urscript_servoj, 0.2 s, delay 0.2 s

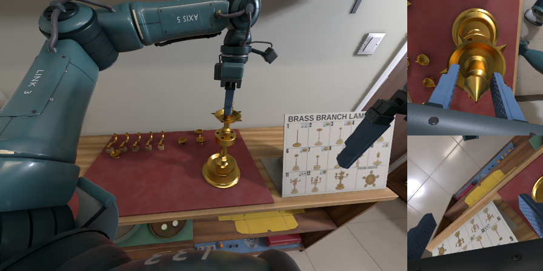R joints 139 43 -100 114 -48 97 -109, 320 -148 343, 0 0 -100, 0 100 0, 110. L joints 125 29 -104 85 -60 97 -23, 472 134 312, 0 0 -100, -97 -23 0, 42. Torso joints 345. Base. Head 26 37. Camera 107 38 487, 72 35 -60, 44 -90 0
servoj([2.4276, 0.7431, -1.7461, 1.9974, -0.8323, 1.6950, -1.8970]) # right
rq_move(0) # right
servoj([2.1784, 0.5051, -1.8160, 1.4804, -1.0545, 1.6891, -0.3979]) # left
rq_move(158) # left
set_torso([0.345])
set_base([0.000, 0.000, 0.0000])
set_head([0.4510, 0.6489])

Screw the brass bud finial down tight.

servoj([2.4273, 0.7436, -1.7465, 1.9993, -0.8331, 1.6938, -1.8963]) # right
servoj([2.2787, 0.4779, -1.9635, 1.4901, -0.9601, 1.6095, 0.4760]) # left
set_base([0.000, 0.000, 0.0002])
